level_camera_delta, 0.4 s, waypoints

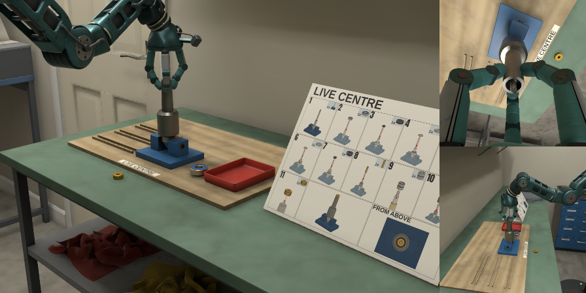R -142 338 1495, 0 100 0, -82 0 -58, 21, tips 0 -18 152, 17 10 152, -16 9 151. Camera 552, 0 32 95, 100 1 0

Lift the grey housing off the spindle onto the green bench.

R499431500501500500514t500536474i456475457m542476458
